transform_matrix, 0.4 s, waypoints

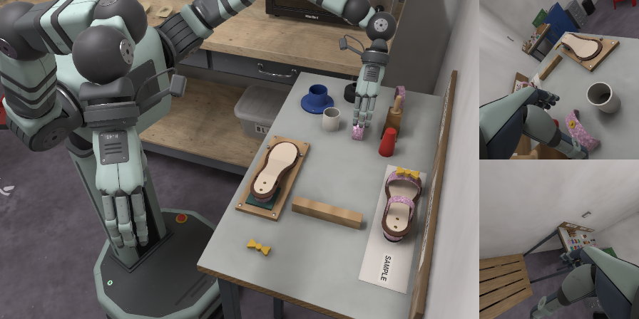R 541 -293 1258, 0 -1 -100, 72 -69 0, 81, tips 13 -10 103, 18 89 104, 3 90 105, -11 90 102. L 536 363 992, -1 -1 -100, -38 93 0, 81, tips 13 10 103, 18 -89 104, 3 -89 105, -10 -90 102. Base. Camera 906 -481 1721, -48 52 -71, 77 64 -6
right matrix: 0.690 0.724 -0.004 0.541 0.724 -0.690 -0.006 -0.293 -0.007 0.001 -1.000 1.258; gripper: 0.081; thumb: 0.013 -0.010 0.103; index: 0.018 0.089 0.104; middle: 0.003 0.090 0.105; ring: -0.011 0.090 0.102
left matrix: -0.926 -0.378 -0.006 0.536 -0.378 0.926 -0.006 0.363 0.008 -0.004 -1.000 0.992; gripper: 0.081; thumb: 0.013 0.010 0.103; index: 0.018 -0.089 0.104; middle: 0.003 -0.089 0.105; ring: -0.010 -0.090 0.102
base: 0.000 0.000 0.000

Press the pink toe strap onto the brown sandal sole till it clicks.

right matrix: 0.690 0.724 -0.004 0.541 0.724 -0.690 -0.005 -0.293 -0.006 0.001 -1.000 1.258
left matrix: -0.934 -0.357 -0.010 0.541 -0.357 0.934 0.000 0.367 0.009 0.003 -1.000 0.943; thumb: 0.013 0.010 0.104; index: 0.018 -0.089 0.105
